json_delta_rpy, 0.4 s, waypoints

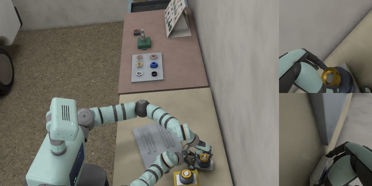R 651 198 12, 79 -7 -60, 9 100 0, 51, tips 12 -4 105, 13 83 105, 6 37 62. L 685 192 69, 0 0 -100, -99 -15 0, 23, tips 13 -14 105, 13 -63 105, 5 -38 53. Base. Camera 701 -788 1383, -21 72 -66, 98 18 -12

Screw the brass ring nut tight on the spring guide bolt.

{"right": {"position": {"x": 1.1, "y": 0.0, "z": -1.7}, "thumb": {"thumb_x": 0.1, "thumb_y": 0.0, "thumb_z": 0.0}, "index": {"index_x": 0.1, "index_y": 0.0, "index_z": 0.0}, "middle": {"middle_x": 0.0, "middle_y": 0.2, "middle_z": -0.4}}, "left": {"position": {"x": 0.3, "y": 0.1, "z": -1.0}, "grip": 0.11, "thumb": {"thumb_x": 1.7, "thumb_y": -11.6, "thumb_z": -1.9}, "index": {"index_x": 1.1, "index_y": 10.7, "index_z": -2.2}, "middle": {"middle_x": 0.0, "middle_y": 0.0, "middle_z": -0.3}}, "base": {"forward": 0.1, "left": -0.2, "turn_left": 0.0}}
